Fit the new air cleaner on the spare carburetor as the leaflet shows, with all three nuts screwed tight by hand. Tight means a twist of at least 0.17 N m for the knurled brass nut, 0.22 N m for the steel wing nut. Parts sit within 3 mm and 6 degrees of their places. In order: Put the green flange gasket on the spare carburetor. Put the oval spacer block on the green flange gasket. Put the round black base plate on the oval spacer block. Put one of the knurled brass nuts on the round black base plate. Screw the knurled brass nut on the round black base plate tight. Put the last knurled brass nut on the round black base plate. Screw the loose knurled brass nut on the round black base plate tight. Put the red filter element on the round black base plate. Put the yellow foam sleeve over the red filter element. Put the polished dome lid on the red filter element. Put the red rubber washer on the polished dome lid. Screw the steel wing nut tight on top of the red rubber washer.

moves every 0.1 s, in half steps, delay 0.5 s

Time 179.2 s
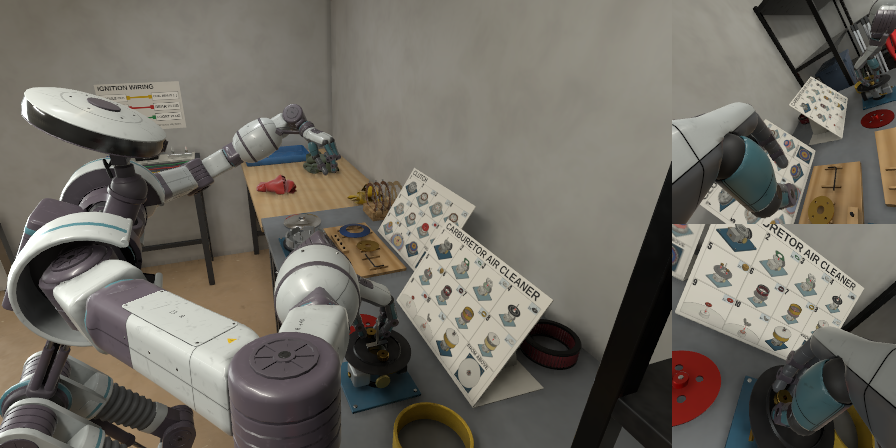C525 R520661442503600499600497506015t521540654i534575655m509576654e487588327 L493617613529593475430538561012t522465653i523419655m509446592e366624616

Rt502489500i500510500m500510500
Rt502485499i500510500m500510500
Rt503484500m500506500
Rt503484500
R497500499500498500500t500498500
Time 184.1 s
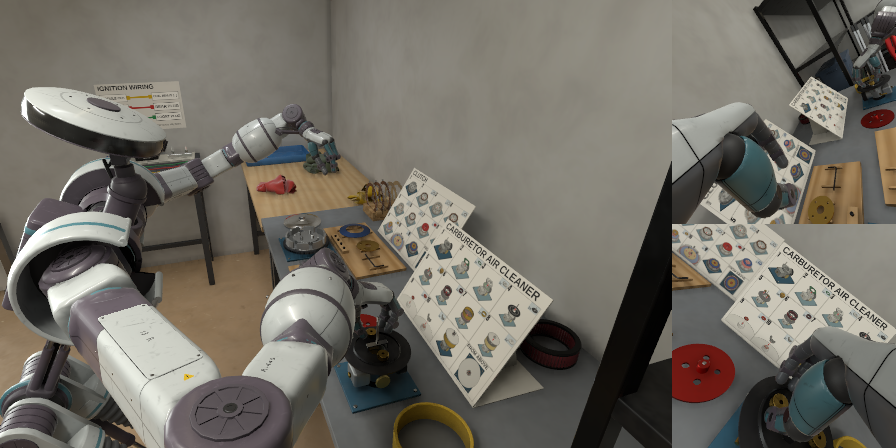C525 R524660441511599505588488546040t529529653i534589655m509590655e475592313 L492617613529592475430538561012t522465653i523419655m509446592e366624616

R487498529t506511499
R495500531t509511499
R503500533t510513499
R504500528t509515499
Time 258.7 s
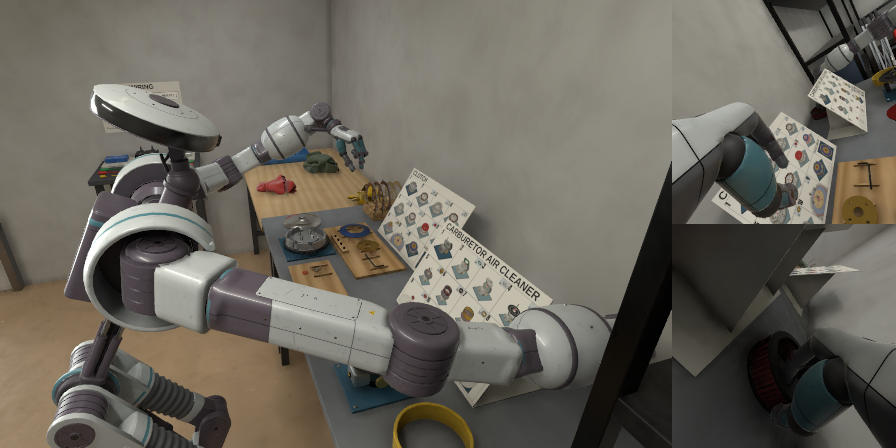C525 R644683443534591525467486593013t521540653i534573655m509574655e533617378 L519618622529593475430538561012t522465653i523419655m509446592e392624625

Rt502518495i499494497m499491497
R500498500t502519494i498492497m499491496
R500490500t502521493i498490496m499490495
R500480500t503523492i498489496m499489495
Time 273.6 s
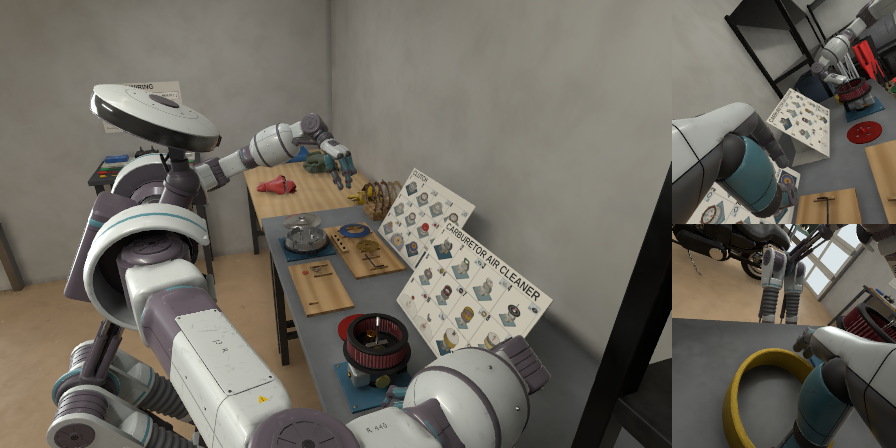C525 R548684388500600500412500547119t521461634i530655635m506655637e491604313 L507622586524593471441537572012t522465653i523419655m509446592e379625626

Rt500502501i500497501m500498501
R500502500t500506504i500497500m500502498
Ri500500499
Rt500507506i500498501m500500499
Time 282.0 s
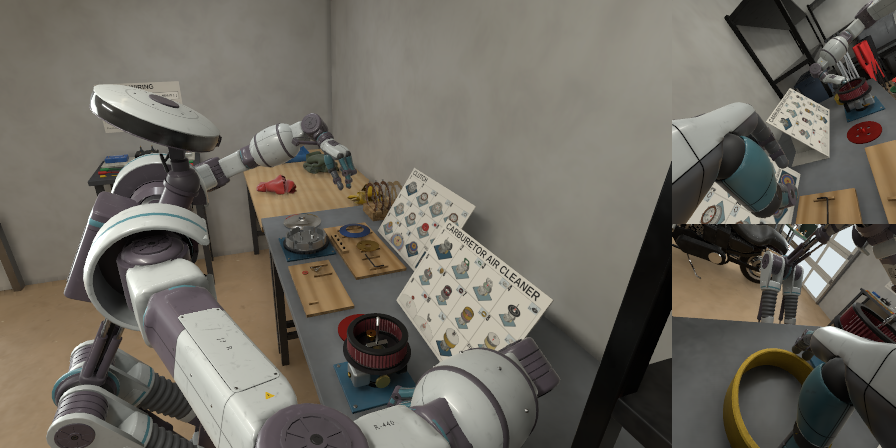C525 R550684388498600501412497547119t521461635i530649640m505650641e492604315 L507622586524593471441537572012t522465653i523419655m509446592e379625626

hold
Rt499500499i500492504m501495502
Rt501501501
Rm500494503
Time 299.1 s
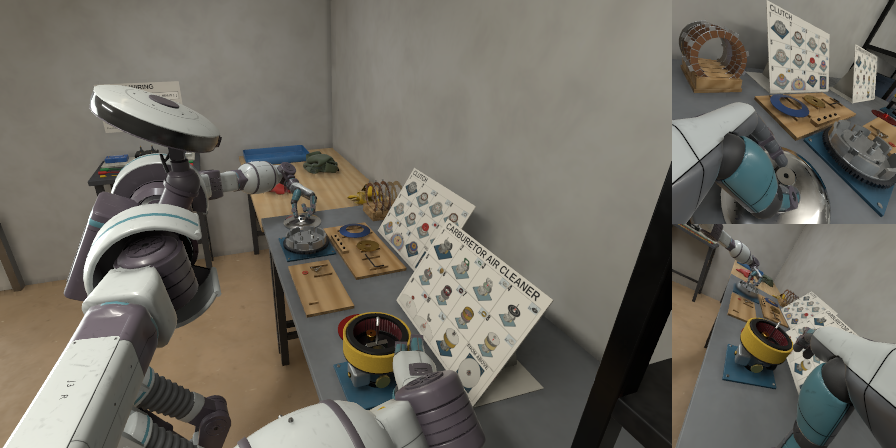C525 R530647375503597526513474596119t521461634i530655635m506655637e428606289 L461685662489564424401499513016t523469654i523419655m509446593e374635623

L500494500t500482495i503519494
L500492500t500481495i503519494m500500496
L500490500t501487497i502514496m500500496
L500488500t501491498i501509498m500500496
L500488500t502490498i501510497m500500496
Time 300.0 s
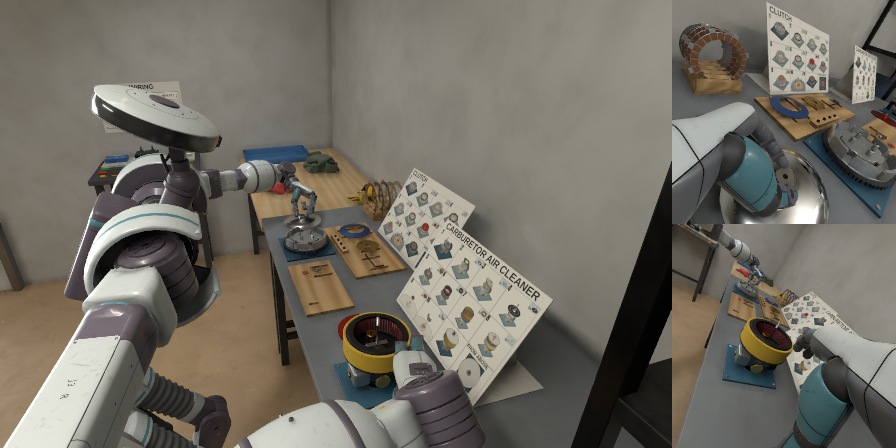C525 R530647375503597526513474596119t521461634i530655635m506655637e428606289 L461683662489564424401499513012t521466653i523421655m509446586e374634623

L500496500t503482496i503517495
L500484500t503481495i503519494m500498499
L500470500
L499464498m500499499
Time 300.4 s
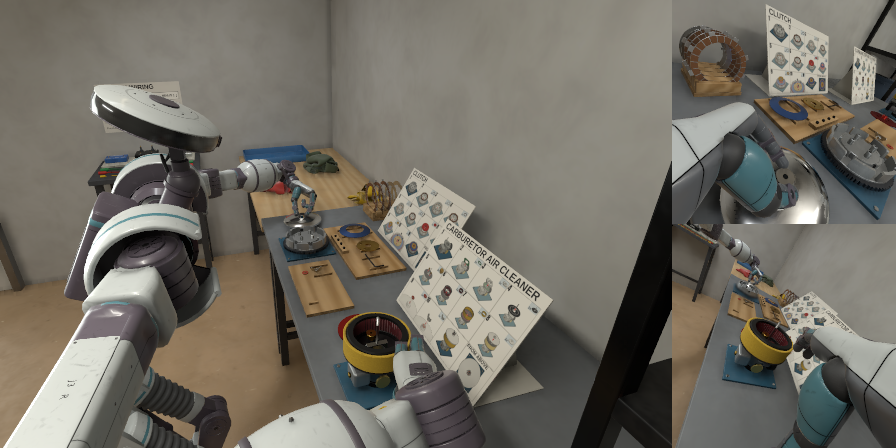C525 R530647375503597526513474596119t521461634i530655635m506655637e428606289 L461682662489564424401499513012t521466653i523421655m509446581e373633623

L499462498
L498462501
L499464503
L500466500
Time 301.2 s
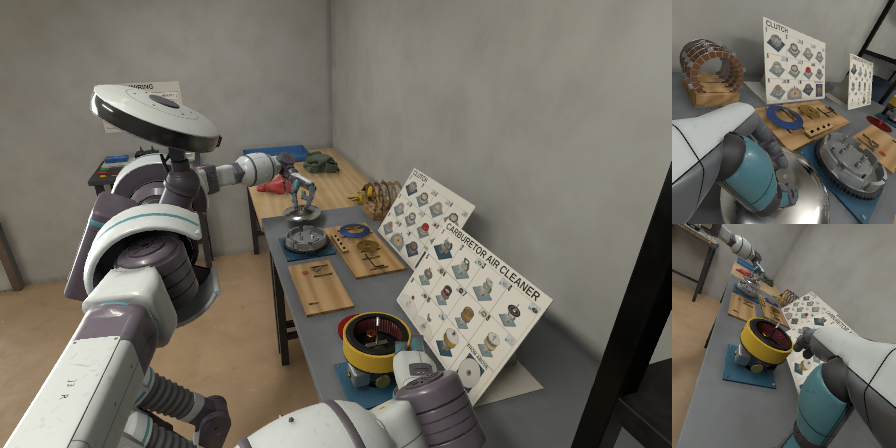C525 R530647375503597526513474596119t521461634i530655635m506655637e428606289 L461671662489564424401499513013t522466653i523421655m509444578e371629624

hold
hold
Le499490503
Le498480504
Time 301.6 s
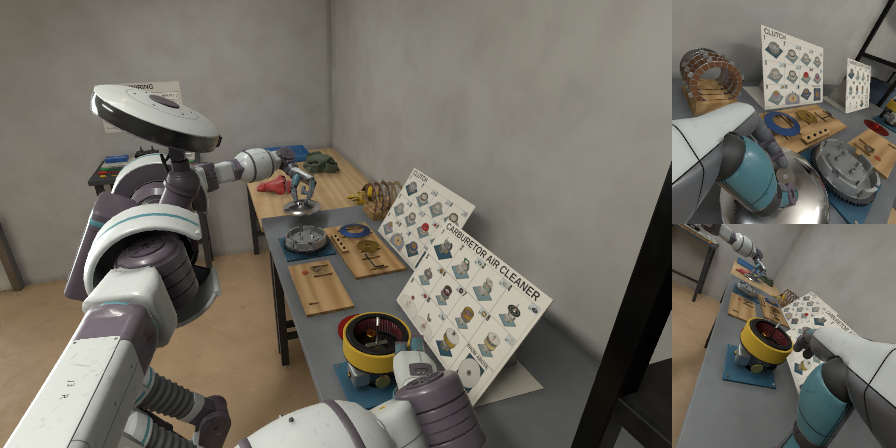C525 R530647375503597526513474596119t521461634i530655635m506655637e428606289 L461667662489564424401499513013t522466653i523421655m509444578e370627625

Lt504481495e499476505
L502498499e501478506
Le500480504
Le500480504
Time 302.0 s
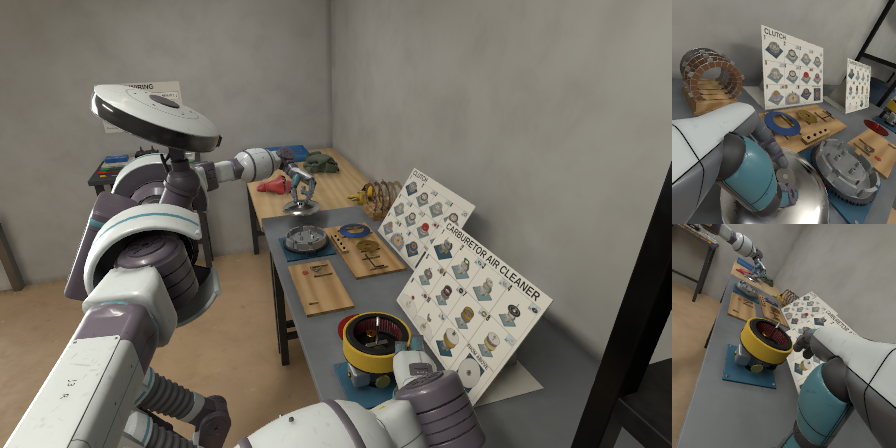C525 R530647375503597526513474596119t521461634i530655635m506655637e428606289 L461667662489564424401499513013t522466653i523421655m509444578e370626625

L500498500
Le499484503
hold
hold
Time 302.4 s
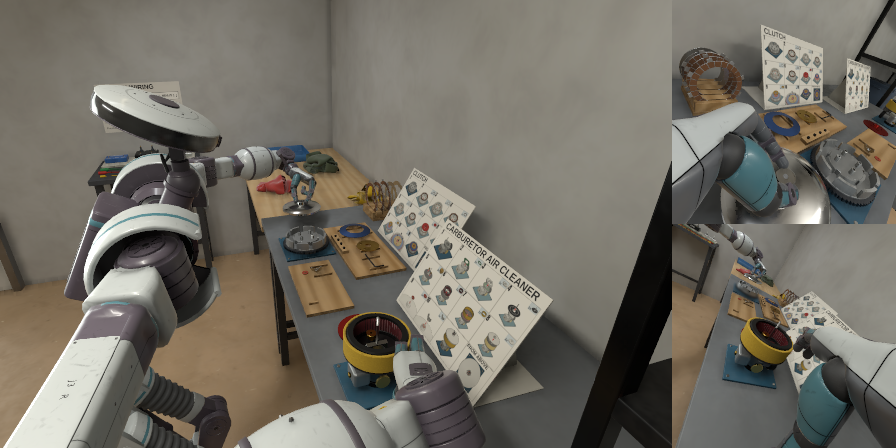C525 R530647375503597526513474596119t521461634i530655635m506655637e428606289 L461667662489564424401499513013t523466653i523421655m509444578e370621626

hold
L502480492
L504458484
L506442478
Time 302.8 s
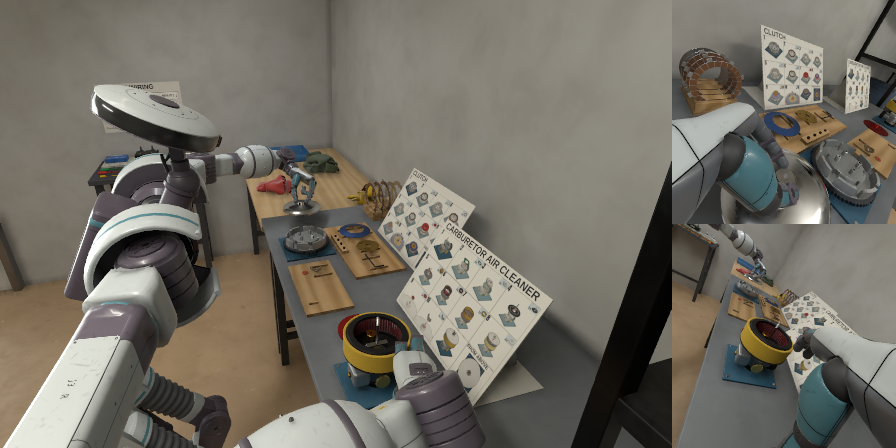C525 R530647375503597526513474596119t521461634i530655635m506655637e428606289 L461667662489564424401499513013t523466653i523421655m509444578e370618626

L506438474
L509440467
L513448458500502500500
L516460440500506500500
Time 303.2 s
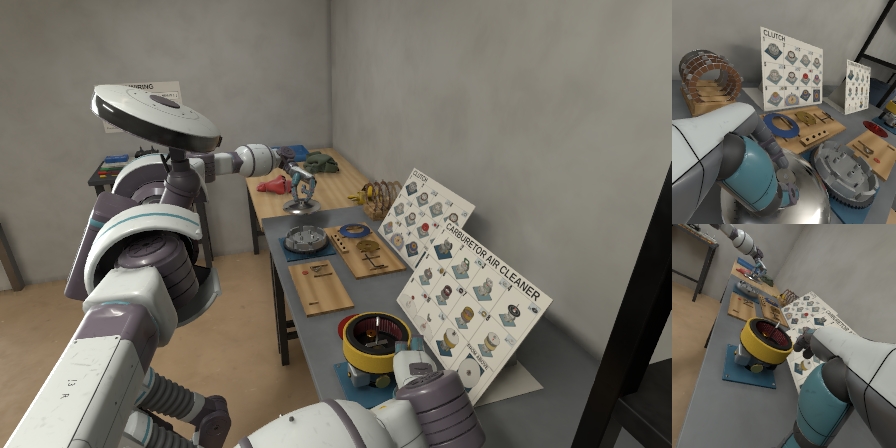C525 R530647375503597526513474596119t521461634i530655635m506655637e428606289 L462663660489564424401499513013t523466653i523421655m509444578e368616626

L522472422500508500500
L524482414500508500500
L525488412499508498500
L524490410497508499500
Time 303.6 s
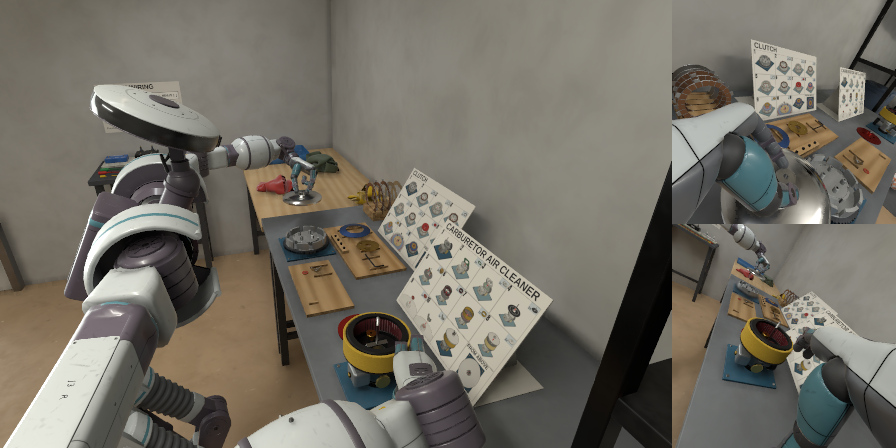C525 R530647375503597526513474596119t521461634i530655635m506655637e428606289 L464651653489565424401499514013t523466653i523421655m509444578e362611626

L524490410498508501500
L526490409498508501500
L526490409499508498500
L527492411499506498500e504492502
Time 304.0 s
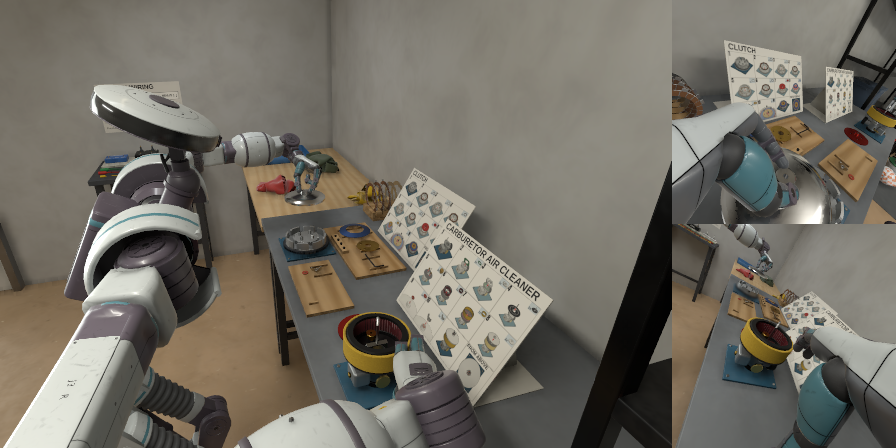C525 R530647375503597526513474596119t521461634i530655635m506655637e428606289 L469647635484565426402498520013t523466653i523421655m509444578e358608625

L527492411500506500500e508496502
L526490409500508500500
L525492407497508499500
L527490411497508499500
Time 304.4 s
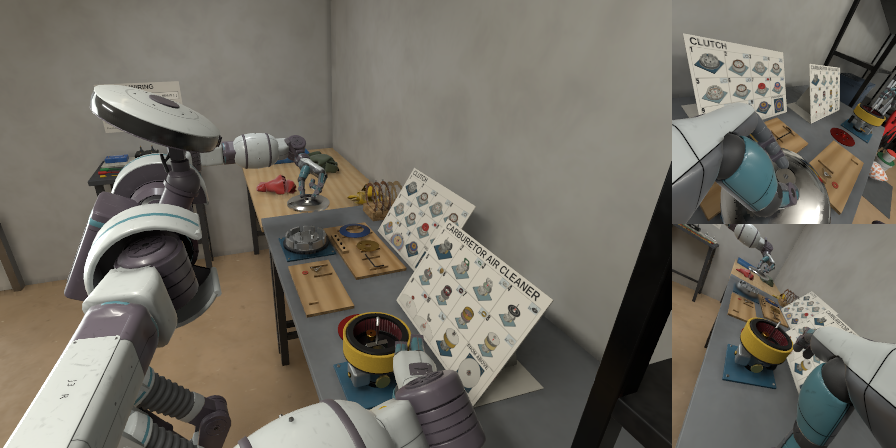C525 R530647375503597525513474596119t521461634i530655635m506655637e428606289 L474645615479565427404498527013t523466653i523421655m509444578e357608625

L527490411500508500500
L526490409500508500500
L524490410499508498500
L524490410499508498500
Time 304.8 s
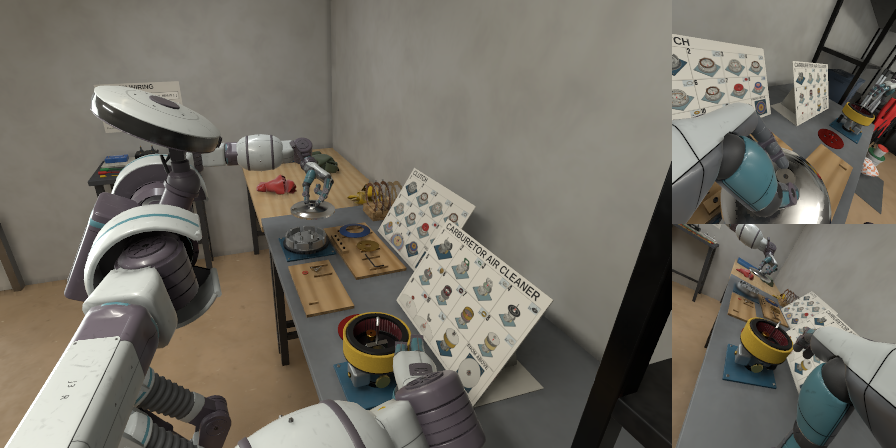C525 R530647375503597526513474596119t521461634i530655635m506655637e428607289 L479643596474564428405498532013t523466653i523421655m509444578e359609626

L526490409500508500500
L526490409500508500500e549518501
L525492412500508500500e551516500
L525490412499508498500e555520498
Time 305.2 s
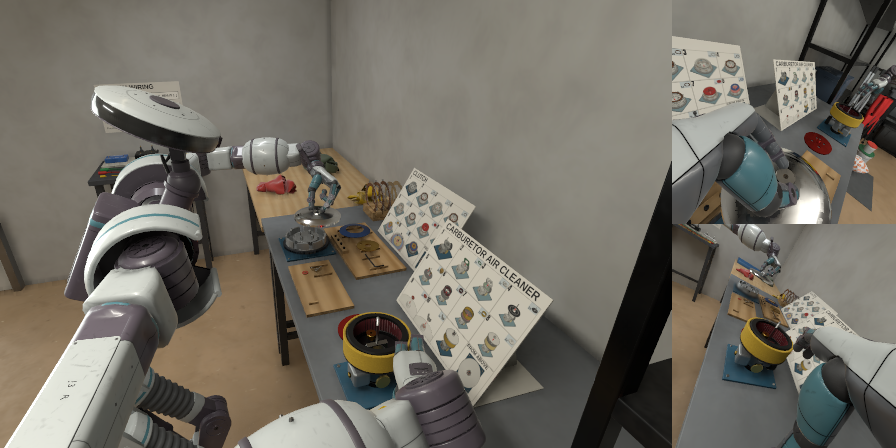C525 R530647375503597525513474596119t521461634i530655635m506655637e428607289 L485641576470564430408498538013t523466653i523421655m509444578e366613627

L524492410497508499500e556524497
L526490409500506500500e564522495
L526490409500508500500e568522493
L524488410499508498500e570520489
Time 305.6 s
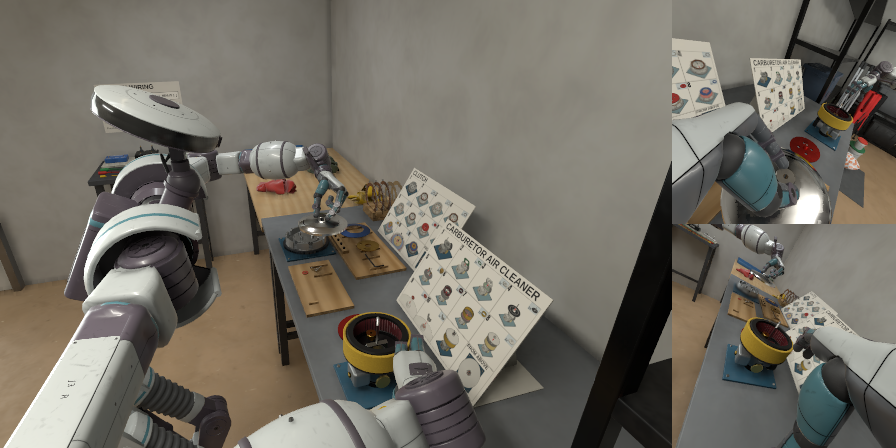C525 R530647375503597525513474596119t521461634i530655635m506655637e428606289 L490639557465565432410498544013t523466653i523421655m509444578e377617627

L525490412500508500500e574518487
L524492410500508500500e574520485
L526490409499508498500e579518480
L526490409500508500500e580512479
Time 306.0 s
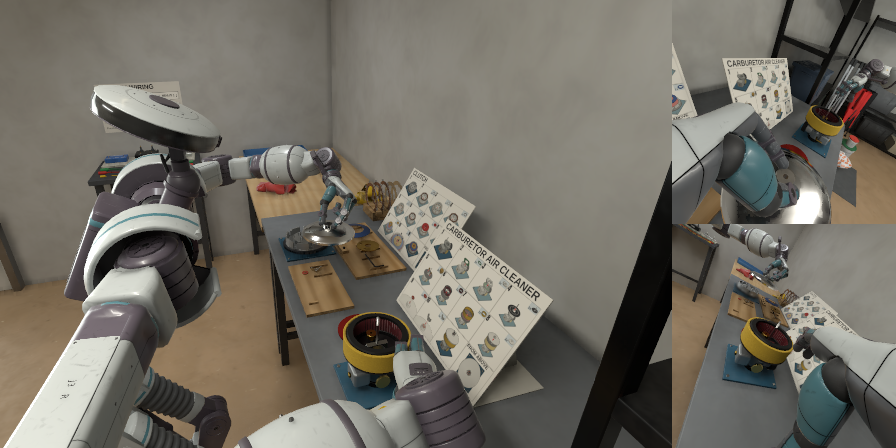C525 R530647375503597525513474596119t521461634i530655635m506655637e428606289 L496637537461564434413498550013t523466653i523421655m509444578e391622626

L524490410500506500500e582512473
L524490410500506500500e581510472
L524490410499508498500e582506466
L526492409499508498500e583504463
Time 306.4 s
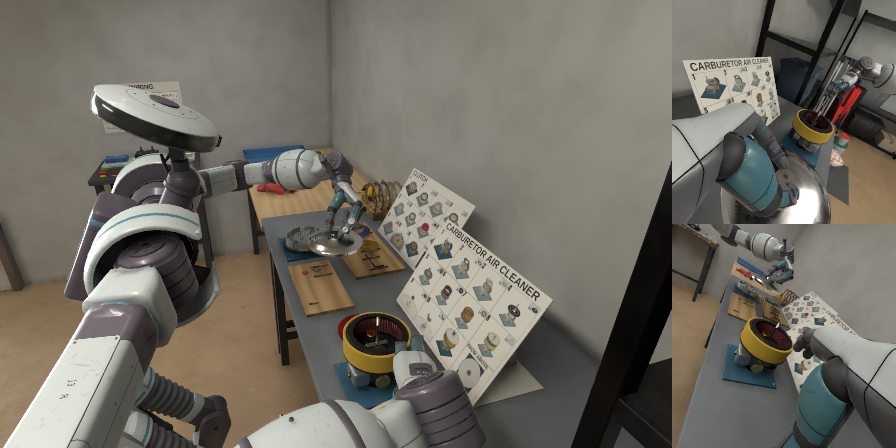C525 R530647375503597525513474596119t521461634i530655635m506655637e428606289 L501636517456564437417498556013t523466653i523422655m509444578e409626622

L527490411499508498500e583502459
L524492410500508500500e582504455
L524490410500506500500e580500451
L523494413500506500500e575500450
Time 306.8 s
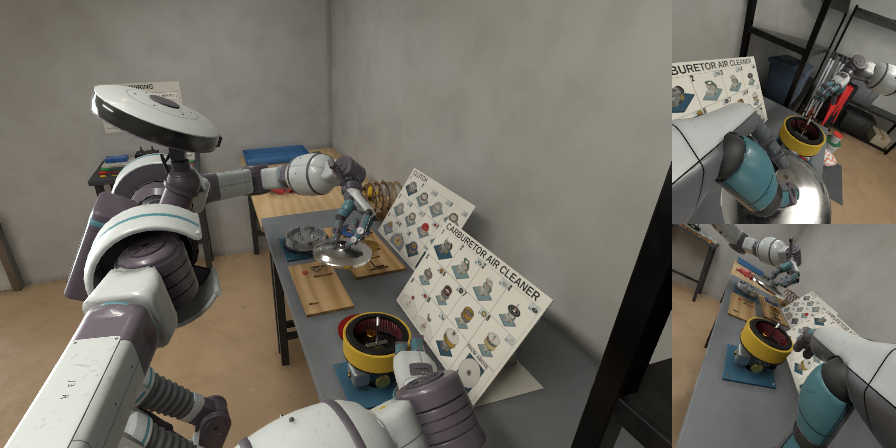C525 R530647375503597525513474596119t521461634i530655635m506655637e428606289 L507634498452564440421498561013t523466653i523422655m509444578e427628616

L524494417500506500500e569498451
L521496425e559500454
L519500433e547498461
L519502438e542496464
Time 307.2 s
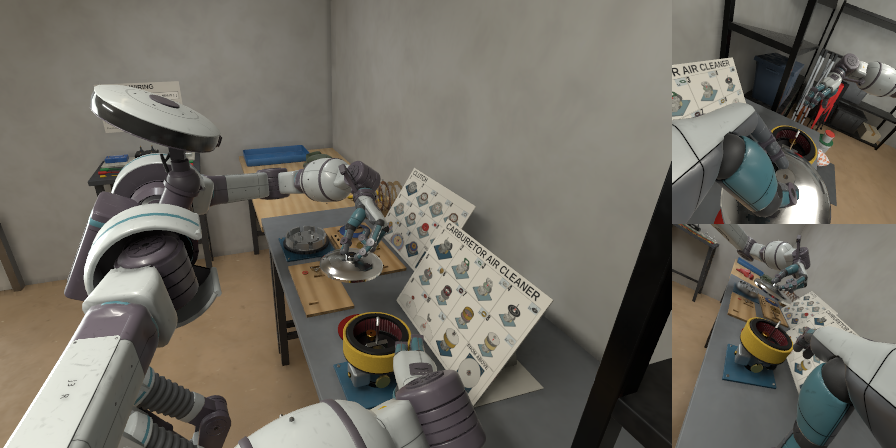C525 R530647375503597525513474596119t521461634i530655635m506655637e428606289 L512632478448564443425498566013t523466653i523422655m509444578e446629606

L518502439e541496463
L518502436e540498461
L518500436e540498458
L518504436e539498456
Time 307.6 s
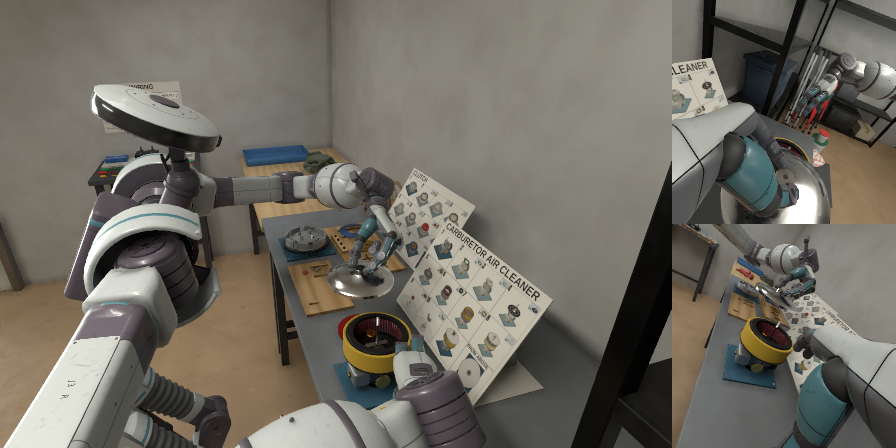C525 R530647375503597525513474596119t521461634i530655635m506655637e428606289 L517632461446564445427497568013t523466653i523422655m509444578e459628595

L518504439e536498458
L516500447t499485495e530496464
L513504458t498494498e522498471
L508502477t496510503i498489504m499502515e512498484
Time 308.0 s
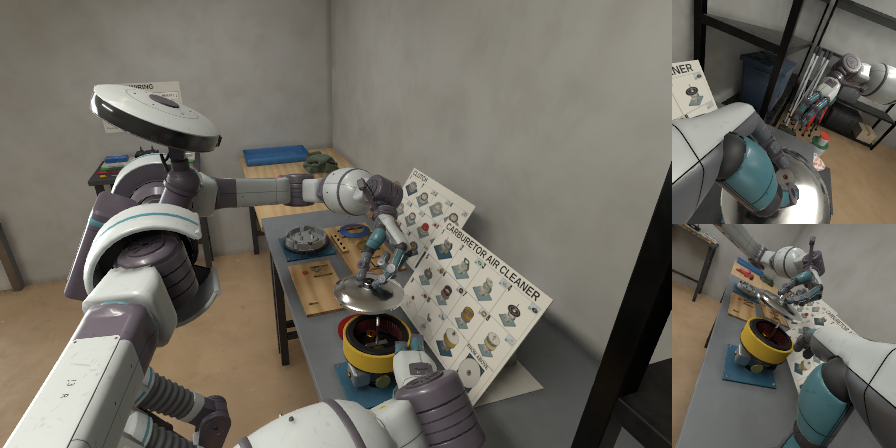C525 R530647375503597525513474596119t521461634i530655635m506655637e428606289 L521632448447564445427497568013t523466653i523422655m509444578e469628586

Lt497506503i498492504e502500496
Lt498503503i499494504
Lt499497501i500502501m500499503
Lt500495500i501505500
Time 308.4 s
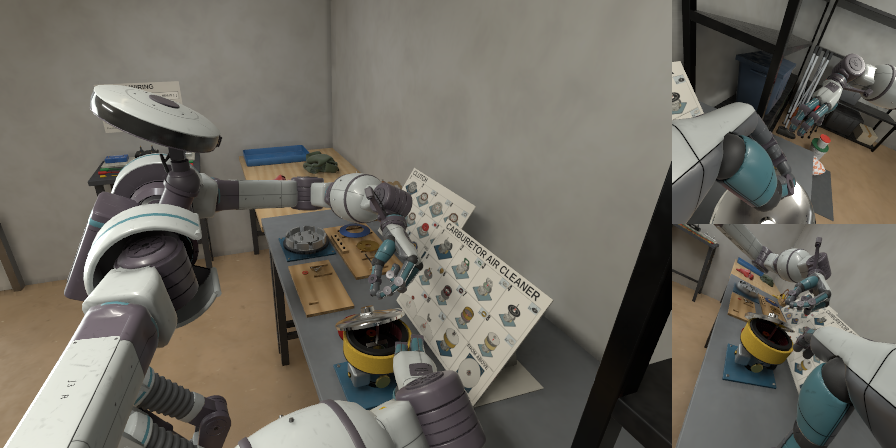C525 R530647375503597526513474596119t521461634i530655635m506655637e428606289 L525633436447564445427497568000t524452650i526436651m509444578e476627577

Lt500494500i501507500
Le501482506
Lt500496500e502452515
L499500498t500498499i500505498e501432518
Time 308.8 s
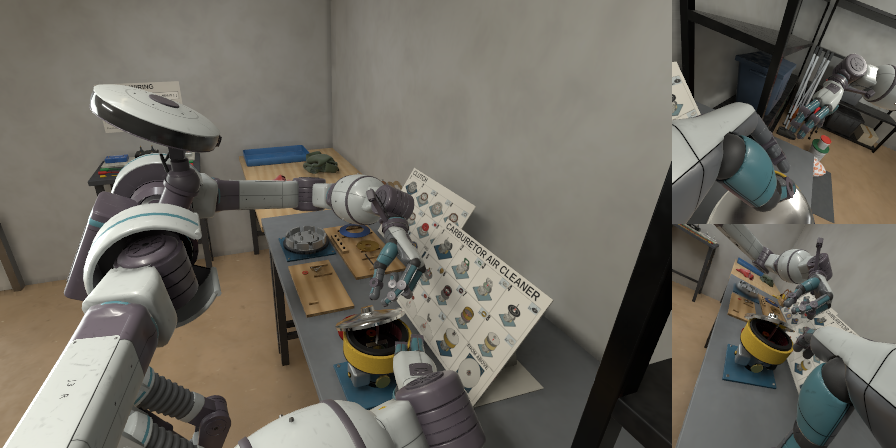C525 R530647375503597526513474596119t521461634i530655635m506655637e428606289 L525633435447564445426498568000t521457653i524428655m508446593e476627577

Lt501491497i502510497m500500497e502426515
Lt501487496i502513496m500501496e499428514
Lt501489497i501507497e501428509
Lt501488497i501509497m500500496e500428504
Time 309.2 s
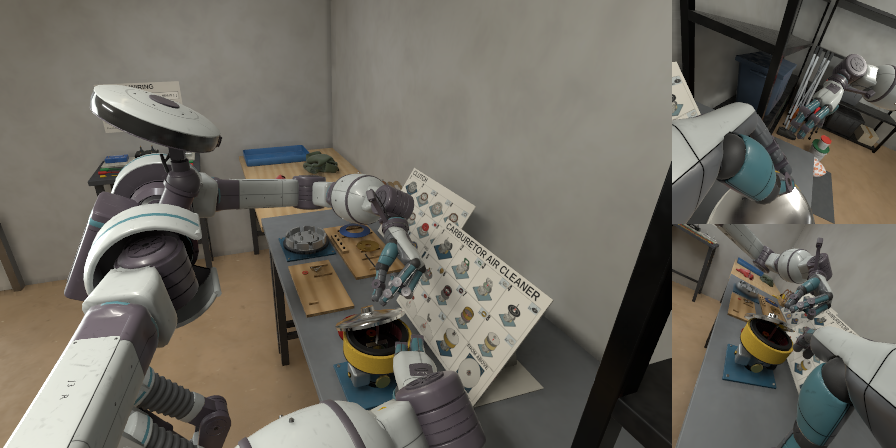C525 R530647375503597526513474596119t521461634i530655635m506655637e428606289 L525633435447564445426498568000t521452653i525434656m508446593e477622578

Lt502481493i503517493m500500496e499432503
R500500500 Lm500500496e499430498
Lt502484494i503517493m500500496e500438496
Lt502483494i503518493m500500496e499438494
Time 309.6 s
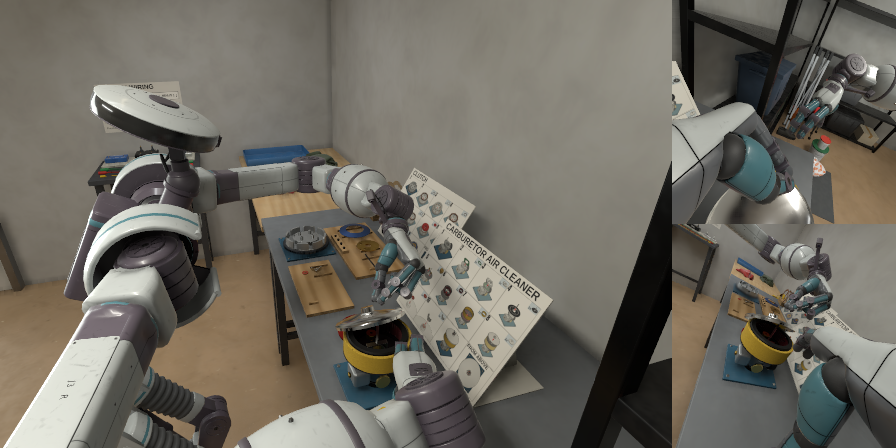C525 R530647375503597526513474596119t521461634i530655635m506655637e428606289 L525633435447564444426498568000t521451653i525436655m508446589e477606581

Lm500500496e499444491
L500498500t503483494m500499497e497454495
Lm500499498e500480496
Lm500499498
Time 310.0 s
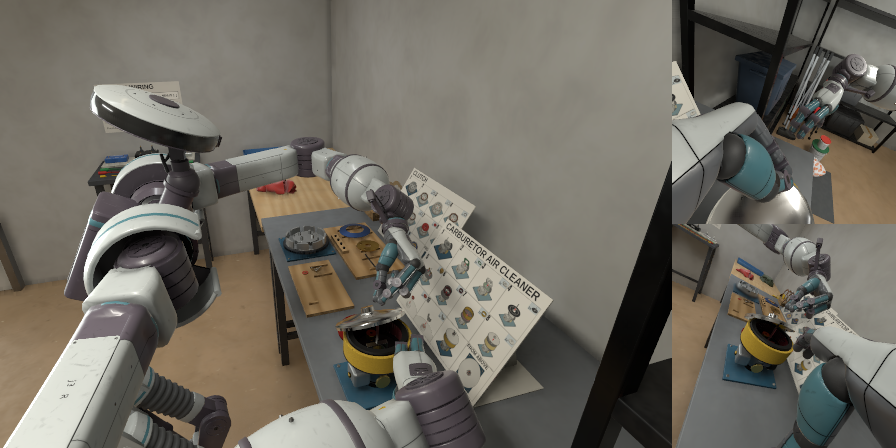C525 R530647375503597526513474596119t521461634i530655635m506655637e428606289 L525633435447564444426498568000t521449653i525435655m508446584e477592581

Lm500499498
hold
hold
L495502512492506493500t502486495i502514494m500500502
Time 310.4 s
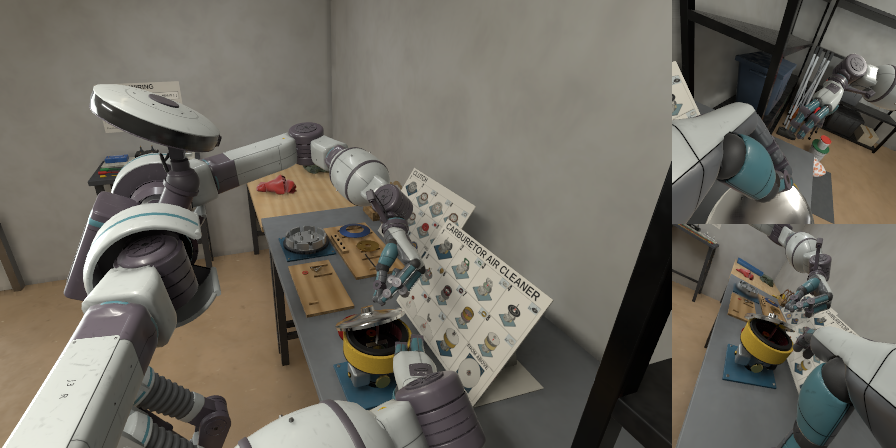C525 R530647375503597526513474596119t521461634i530655635m506655637e428606289 L525633435447564444426498568000t521449653i525436655m508445580e476583580

L490506527480514486500t501493498i501507498m500501507
L487510538475518485500t501502500i500497500m500501509
L486508540474520483500i500496500m500500507
L485508539473522481500t501504500i499495500m500500508
L486510536473522481500t501505500i499491500m500500506e472634512
